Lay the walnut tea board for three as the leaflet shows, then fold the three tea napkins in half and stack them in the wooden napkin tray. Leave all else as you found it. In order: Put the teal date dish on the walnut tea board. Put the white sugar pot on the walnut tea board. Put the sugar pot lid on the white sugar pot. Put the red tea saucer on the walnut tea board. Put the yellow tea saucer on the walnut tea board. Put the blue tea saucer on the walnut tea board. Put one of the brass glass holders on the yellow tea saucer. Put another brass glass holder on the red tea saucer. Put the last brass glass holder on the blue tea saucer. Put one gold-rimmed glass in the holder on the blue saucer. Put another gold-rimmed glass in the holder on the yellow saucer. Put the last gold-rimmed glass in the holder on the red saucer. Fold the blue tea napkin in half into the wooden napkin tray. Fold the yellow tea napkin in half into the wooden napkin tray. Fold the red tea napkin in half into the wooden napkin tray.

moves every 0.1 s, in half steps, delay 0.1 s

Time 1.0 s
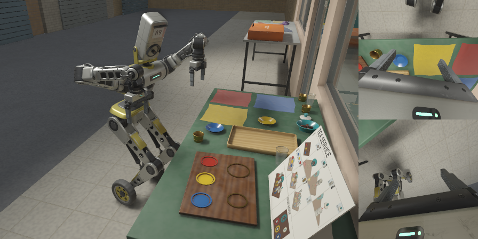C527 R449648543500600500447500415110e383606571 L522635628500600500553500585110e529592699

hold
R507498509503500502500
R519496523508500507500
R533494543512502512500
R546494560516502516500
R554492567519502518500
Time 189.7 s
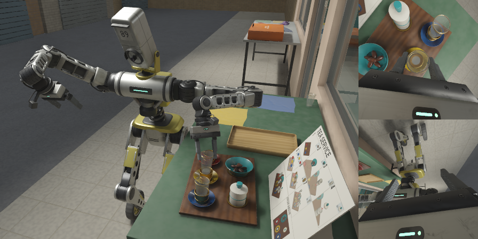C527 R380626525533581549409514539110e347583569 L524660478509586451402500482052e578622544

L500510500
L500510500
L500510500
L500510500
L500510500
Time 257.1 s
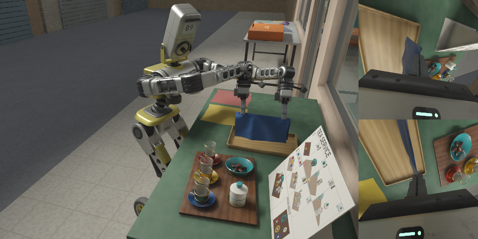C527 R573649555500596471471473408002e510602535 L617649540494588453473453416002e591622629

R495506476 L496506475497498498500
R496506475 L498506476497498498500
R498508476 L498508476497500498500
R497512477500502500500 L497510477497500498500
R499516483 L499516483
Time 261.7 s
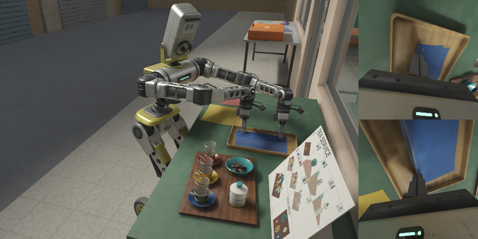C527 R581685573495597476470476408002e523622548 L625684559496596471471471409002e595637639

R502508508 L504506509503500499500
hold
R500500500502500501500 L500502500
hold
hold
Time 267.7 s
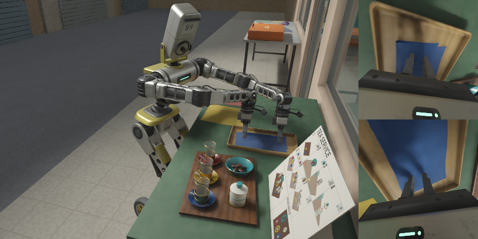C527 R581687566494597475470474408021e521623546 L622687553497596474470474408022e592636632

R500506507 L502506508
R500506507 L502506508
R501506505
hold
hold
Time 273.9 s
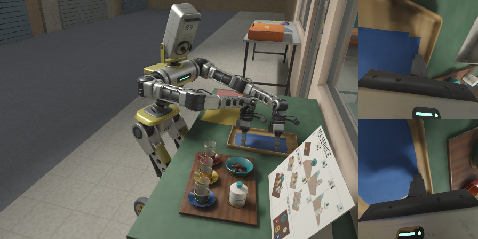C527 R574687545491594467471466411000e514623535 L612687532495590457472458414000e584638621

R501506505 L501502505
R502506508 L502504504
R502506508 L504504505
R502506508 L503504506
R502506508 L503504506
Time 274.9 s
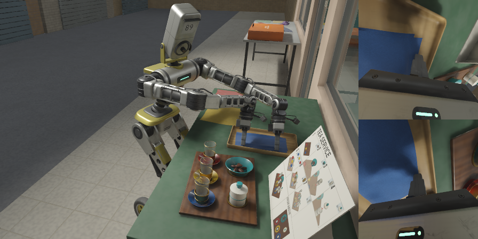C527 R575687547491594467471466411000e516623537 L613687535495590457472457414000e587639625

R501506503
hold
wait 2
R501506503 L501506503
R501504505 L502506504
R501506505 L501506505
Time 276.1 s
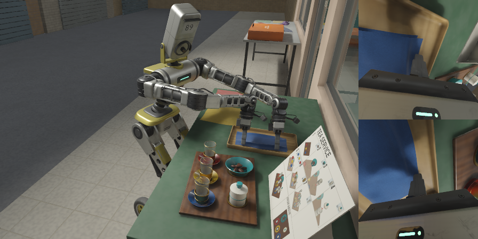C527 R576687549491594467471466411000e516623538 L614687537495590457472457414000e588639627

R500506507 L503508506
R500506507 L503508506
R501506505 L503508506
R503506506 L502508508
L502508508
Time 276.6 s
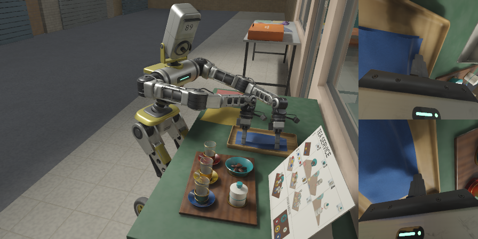C527 R576687550491594467471466411000e517623538 L614687538495590457472457414000e589640628

R501506505 L503508506
R501506505 L503508506
hold
hold
L502506501
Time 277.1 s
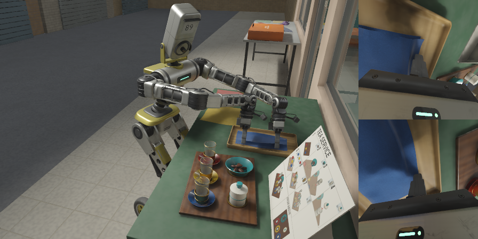C527 R576687551491594467471466411000e517623539 L615687539495590457472457414000e589640630

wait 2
R500502500500498500500 L500502500502498501500
R500496500 L498498499
R498490499 L498492496
R498482499 L498482496501502498500
R500478500501500498500 L499478497
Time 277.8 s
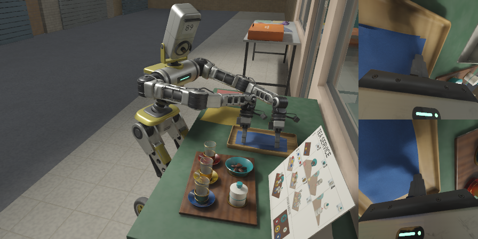C527 R576686551491594467471466411000e517623539 L614686539495590457473458414000e589639629

R499476502 L502476501503500499500
R498478503 L503478502
R500480504503500499500 L503480502
R500486504 L505486503
R500490504 L505490503
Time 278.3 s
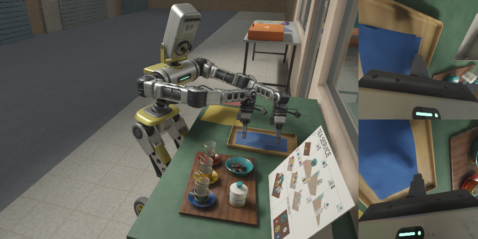C527 R576680552492595468471467410000e516620538 L615680539496591459472459413000e590636628

L502494501
L500498500
hold
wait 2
R494490503500498500540 L495490509503498499540
R484478507503494499540 L490480517503494499540
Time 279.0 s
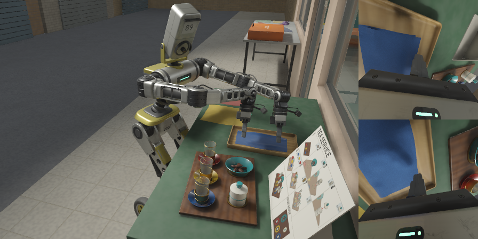C527 R576679552492595468471467410000e516619538 L615679539496591459472459413000e590635628

R474466508503488499540 L483466525503488499540
R467460508503484499519 L478460533504484500513
R461456512503480499500 L471456541507480500500
R456456516504476500500 L466458550509476501500
R453464516506474501500e466476471 L463464555508474502500
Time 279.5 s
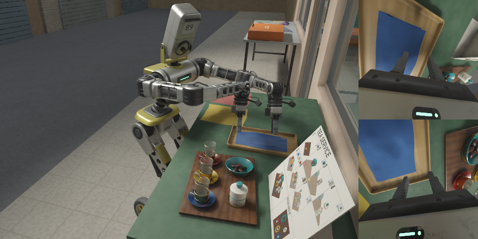C527 R569670555497595470482470406050e511614531 L610670547501593462483463409050e595633637

R449474516506472501500e465478472 L459474557508474502500
R449480516506472501500e465486472 L456480558510474503500
R451482515503472502500 L455482560509472505500
R453484516503472502500 L455484560509472505500
R454486515505472503500 L453486560509472505500
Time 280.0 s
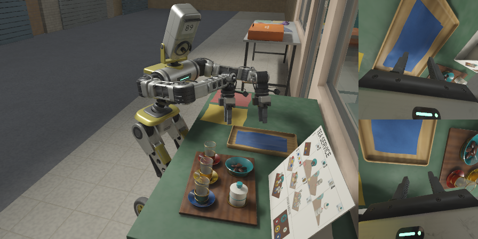C527 R555662559504597474508474404050e501609523 L599662563508595470508470405050e599631648

R454488515505472503500 L451486559509472505500
R456490516505472503500 L451490559508472507500
R459492515505472503500 L450492561508474507500
R461494514505474503500 L451494559508474507500e506478529
R464496514505476503500 L452496553506474506500e505474526
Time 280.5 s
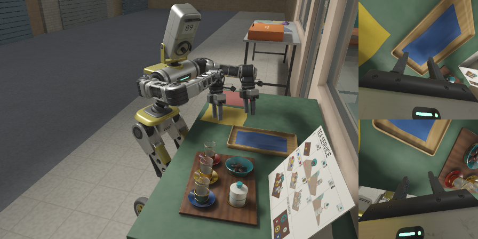C527 R543659564508598480535479409050e493609518 L586659580511597479534477409050e600630656

R469496514503478502500 L455496548506478506500e501478517
R476498509502482504500 L464498537506482506500e503476515
R484502507502488504500 L476500525504488505500e504484514
R494502503502494501500 L487502513e500494504
R497498501 L495500504500498500500
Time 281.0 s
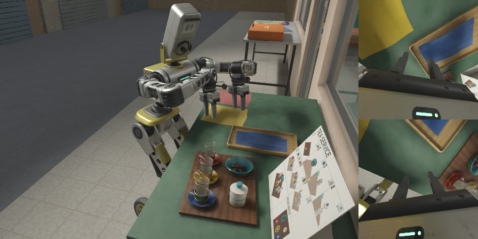C527 R535658567509599485551483416050e489610516 L575658591510598485551482416050e601624662

L500500500
hold
hold
hold
B500500502
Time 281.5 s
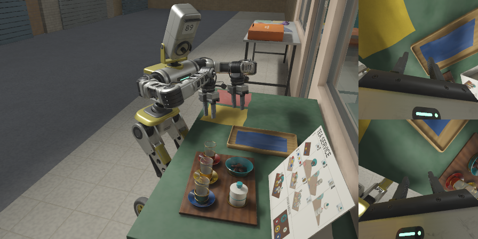C527 R535658567509599485552483416050e489610516 L575658592510598486552482417050e601623662

B500500511
B500500524
R502500501 B500500537
L501500503 B500500548
B500500557
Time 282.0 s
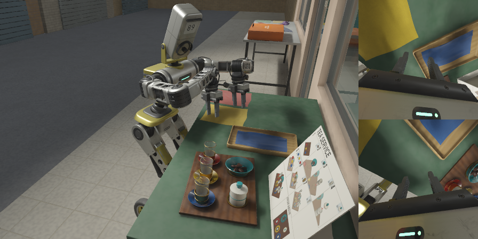C527 R540658572510599486559483421050e497610516 L578658600511598486559483421050e599623670

R501500503 B500500565
B500500571
B500500574
B500500575
B500500574
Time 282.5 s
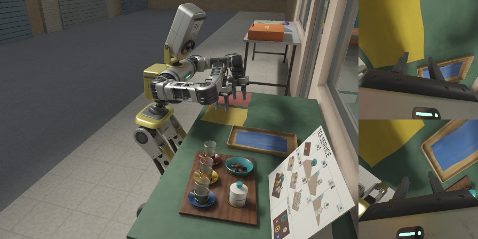C527 R554658589513599489578483439050e525610524 L583658626514598490578482439050e586623698

B500500570
B500500565
B500500558
B500500548
B500500537
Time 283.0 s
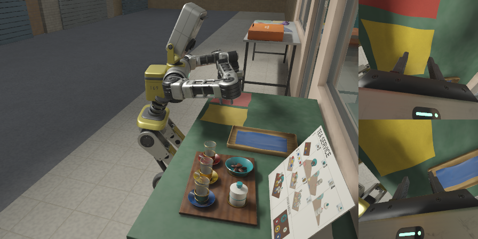C527 R562658609516599493590483460050e552610539 L581658652516598493590482461050e565623723

B500500525
R501500498 B500500513
R499500497 L501500498
hold
hold
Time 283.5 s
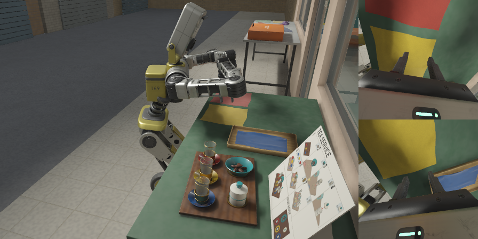C527 R563658613516599494593483466050e559610545 L580658658517598495593482466050e557623729

hold
R497508501501500503500 L497508501501500503500
R494518503502500504500 L492518502501500505500
R491528504503500506500 L488528505501500505500
R488536505502498508500 L485536505502500508500
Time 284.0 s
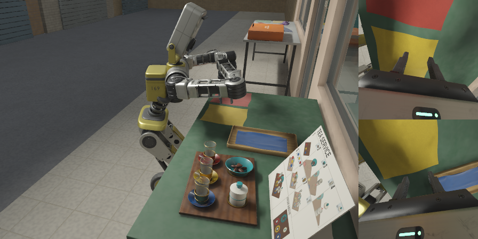C527 R562661614514599495593485466050e559611545 L579661658514599495593485466050e557624729

R486544504502498508500 L486542504503498511500
R486548504504500509500 L486548504504498509500
R489550503504500509500 L488550505502500508500
R494550503502498508500 L491550504502500508500
R497550501502498508500 L496550502502500508500
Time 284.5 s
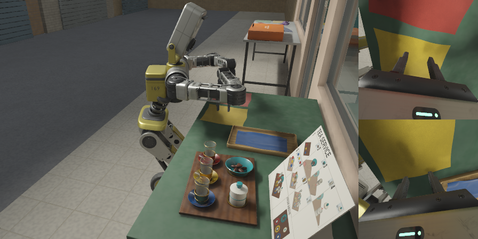C527 R559674615506600498594494467050e560619544 L575673660506600498594494467050e556630730

R498550499503500506500 L498550499503500506500
R500546500502500504500 L500546500
R500540500502500504500 L500540500501500503500
R500532500 L500532500501500503500
R500522500 L500522500501500503500
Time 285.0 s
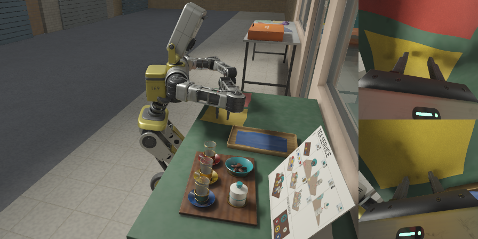C527 R559686615500600500594500467050e559628543 L575686660501600500594499467050e556636729

R500510500 L500512500
hold
R500500500
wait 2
R500504500 L500502500
R500510500 L500508500
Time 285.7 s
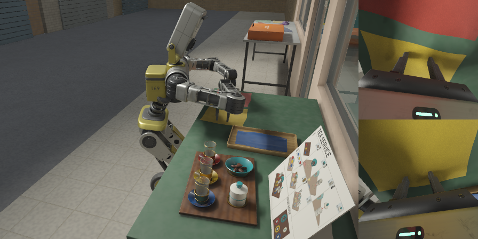C527 R559688615501600500594500467050e559629543 L575688660500600500594500467050e556638729

R500512500 L500514500
R500512500 L500514500
R500512500 L500514500
L500512500
R500510500 L500510500
R500508500 L500508500
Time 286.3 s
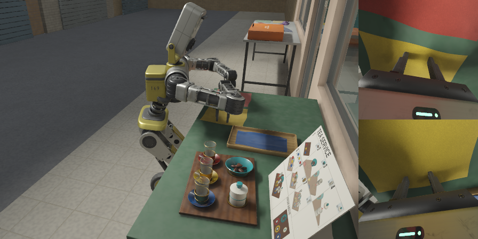C527 R559689615500600500594500467050e559630543 L575689660500600500594500467050e556638729

R500506500
L500506500
R500506500500500500495 L500506500500500500495
hold
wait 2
R500506500500500500496 L500506500500500500496
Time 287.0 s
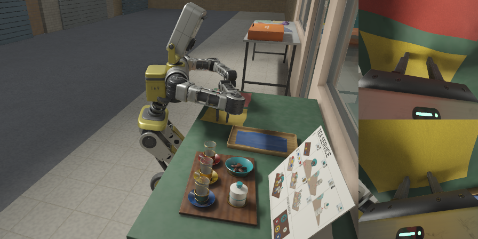C527 R559689615500600500595500467045e559630543 L575689660500600500594500467046e556638729

R500508500 L500508500
hold
hold
R500506500500502500495 L500508500500500500495
hold
R501508498500500500500 L502506501
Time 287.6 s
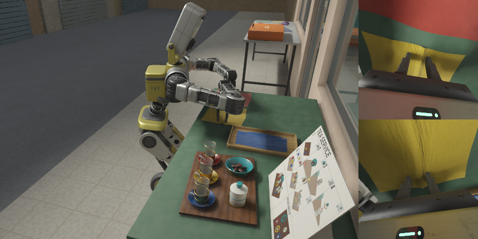C527 R559689615500600500594500467037e559630543 L574689660500600500594500467038e556638729

hold
R501508498500500500496 L502508501500500500495
hold
hold
hold
L500506500
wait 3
R501506498500500500506 L502508501500500500507
L502506501
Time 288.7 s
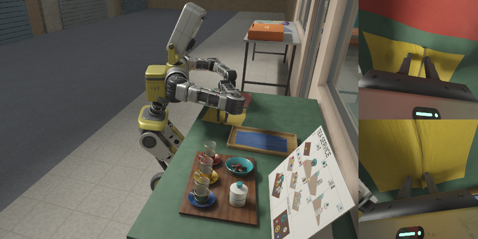C527 R559689615500600500594500467034e559630543 L574689660500600500594500467033e556638729

hold
R500506500
R500506500499500502506 L499506502500500500506
hold
L497506501
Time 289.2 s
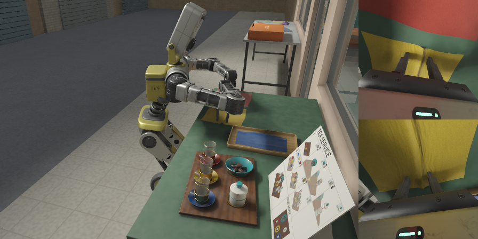C527 R559689615500600500594500467045e559630543 L575689659501600500594499467045e556638729

hold
R500506500500500500506 L497506501499500502506
hold
hold
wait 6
R501500498500502500500 L497500501502500501500
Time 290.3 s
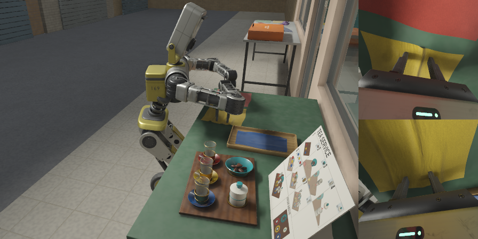C527 R559689615500600500595500467051e559630543 L575689659500600499594500467051e555638729

R503490499 L499490502
R506478497 L503478499
R512472495 L509472496
R525480489 L524482491
R536492486500500500469 L538492487500498500469
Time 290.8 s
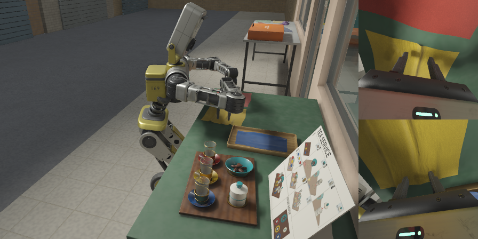C527 R561685614500600500594500467051e559628542 L576685659500600500594500467051e556637728

R541498485 L543496486
R541500485 L541498485500500500500
R541500485 L541500485
R540502487 L540504487
R533512487 L533514487
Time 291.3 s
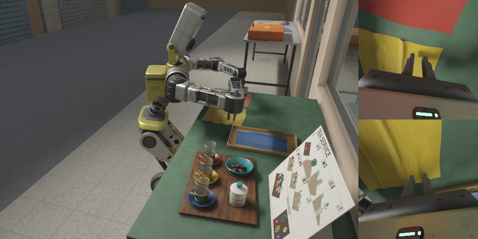C527 R572684610500600500594500467020e557627539 L588684655499600500595501467020e560636722

R524522491 L524522491
R515524495 L515522495
R511518497 L509518496
hold
hold
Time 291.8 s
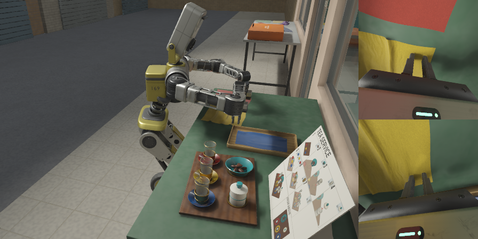C527 R577689608500600500594500467020e557630539 L593689653499600500594501467020e562638718

hold
R500502500 L502502501
R500506500 L502506501
R500508500 L499510502
R500508500
hold
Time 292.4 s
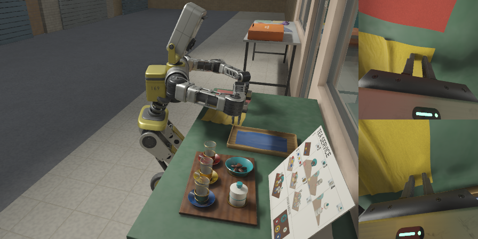C527 R577689608500600500594500467020e557630539 L593689653500600500595500467020e562638718

R500506500
hold
R500504500
R503504499 L500506500
R505504499 L504506498
R509504496 L508506498
R512504495 L511506497
R512504495 L511506497
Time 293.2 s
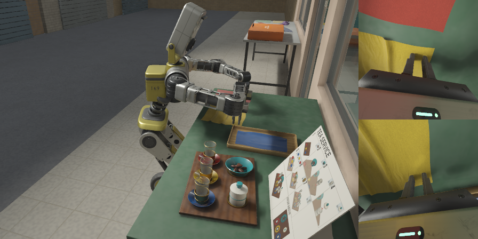C527 R578689608500600500594500467020e557630539 L594689653500600500594500467020e562638718

R512504495 L511506497
R512504495 L512506495
R512504495 L512506495
R512506495 L512506495
R512506495 L511506497
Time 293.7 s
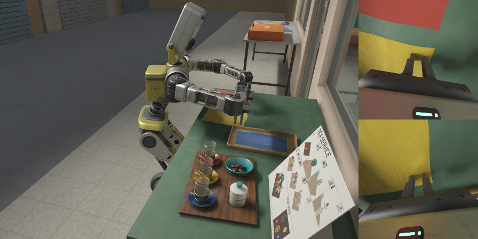C527 R581689607500600500594500467020e557630539 L596689652500600500595500467020e563638716

R509504496 L510506499
hold
hold
R504506498 L503506499
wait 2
R504496498 L503496499
R498486499 L497488501
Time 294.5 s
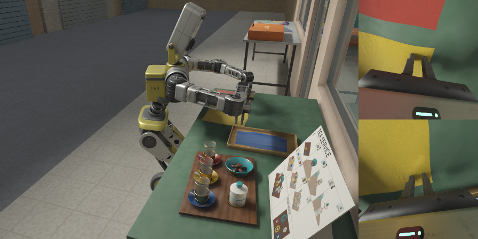C527 R582689607500600500594500467020e557630539 L597689652500600500594500467020e563638715

R485480505 L485480505
R471480510 L471480510
R459486515 L460488513
R451494520 L450494517
R447498520 L447498520
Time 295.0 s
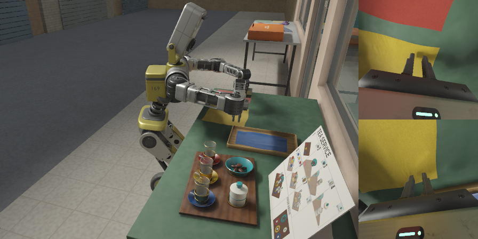C527 R576685608500600500594500466020e557628539 L592685653500600500594500467020e562636719

R447500520 L447500520500500500500
R452504518 L453504516
R459508515 L459508515
R468510511 L468510511
R477510507501500503500 L477510507
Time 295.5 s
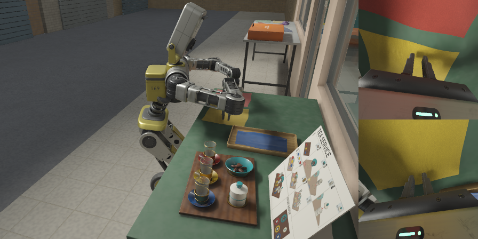C527 R563686613500600500594500467020e558630541 L578686658500600500595500467020e557637727

R488506505 L488506505
hold
hold
hold
hold
R500504500 L500504500
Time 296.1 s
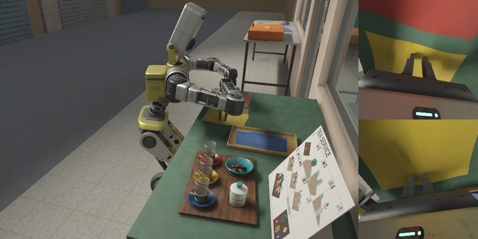C527 R560687615499600500594501467020e559631542 L575687660500600500594500467020e556638729

R500510500 L500510500
R500514500 L500516500
R500516500 L500516500
R500516500 L500516500
R500516500 L500516500
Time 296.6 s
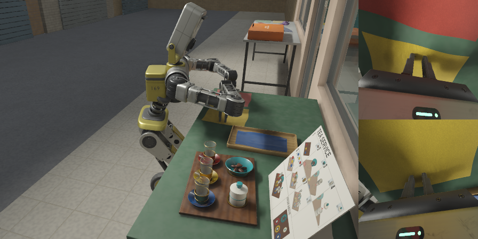C527 R560689615500600500594500466020e559632542 L575689660500600500594500467020e556639729

hold
R500512500 L500512500
R500510500 L500510500
L500508500
R500508500
L500506500
R500508500500500500494 L500506500499500502494
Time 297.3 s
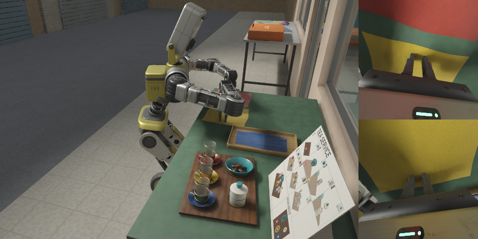C527 R560689615500600500594500466020e559632542 L575689660500600500594500467020e556639729

hold
hold
L500508500
R500508500502500501496 L500508500502500501497
L500508500502500501506
L499508502500500500490
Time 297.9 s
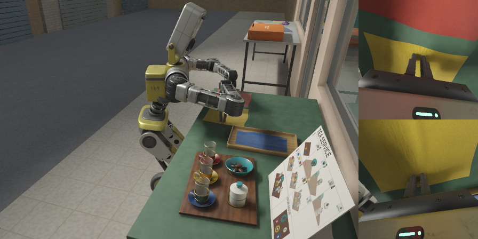C527 R560689615500600500594500467012e559632542 L575689659500600500594500467012e556639728

L497508501
R498510499499500502497 L497508501501500503509
hold
R498508499
hold
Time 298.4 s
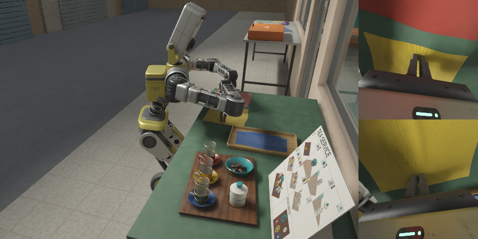C527 R560689615500600500594500466008e559632542 L575689659500600500594500467008e556639728

R498508499500500500497 L499508502500500500497
hold
R500500500500500500507 L500500500500500500506
hold
hold
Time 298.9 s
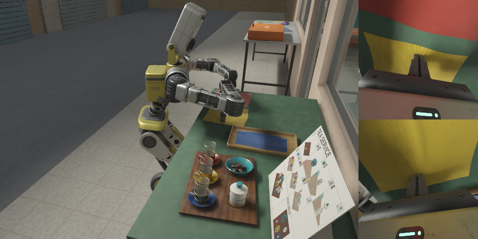C527 R560689615500600500594500466004e559632542 L575689659500600500594500467003e556639729

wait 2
R500496500 L500496500
R500492500 L500492500
R500492500 L500492500
R500494500500500500533 L500494500500500500534
hold
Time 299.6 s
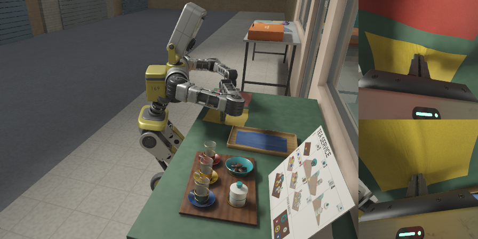C527 R560688615500600500594500467004e559632542 L575688659500600500594500467003e556639729

hold
hold
hold
R500504500 L500504500
R500508500 L500508500
hold
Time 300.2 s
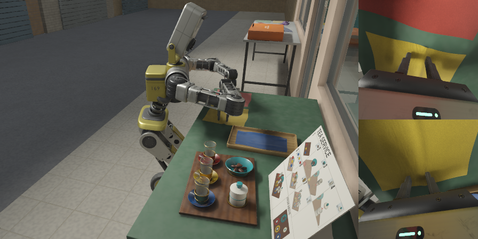C527 R560688615500600500594500467037e559631542 L575688659500600500594500467037e556639729

hold
hold
R500504500 L500504500
R500508500 L500510500
R500512500 L500512500
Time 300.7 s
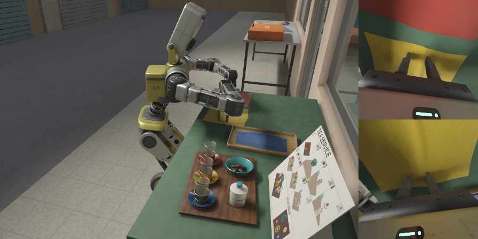C527 R560689615500600500594500467037e559632542 L575689659500600500594500467037e556639729

R500512500 L500514500
R500514500
R500512500
R500508500 L500510500
hold
R500506500 L500508500
hold
R500506500500500500495 L500508500500500500495
